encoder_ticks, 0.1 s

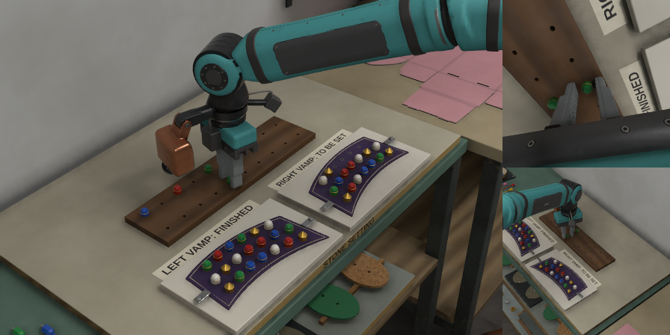R joints -39 6 105 0 69 -56, 558 398 845, 0 0 -100, -100 -8 0, 26. Camera -405 901 1648, 70 -40 -59, -51 -86 -3
1608,2115,3244,2048,2831,1415,26

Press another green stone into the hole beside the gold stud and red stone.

1608,2116,3245,2048,2832,1415,0
